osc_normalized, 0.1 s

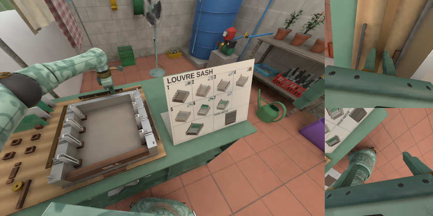R 402 -363 1058, -1 -1 -100, -1 -100 1, 110. L 655 345 808, 1 0 -100, -88 -47 -1, 17. Base. Head 5 50. Camera 198 7 1245, 64 6 -77, 9 -100 0

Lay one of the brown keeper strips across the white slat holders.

[0.000, 0.000, 0.000, 0.000, 0.000, 0.000, -1.00, -0.034, -0.046, 0.120, 0.000, 0.004, 0.078, 1.00, 0.000, 0.000, 0.000, 0.000, 0.000]
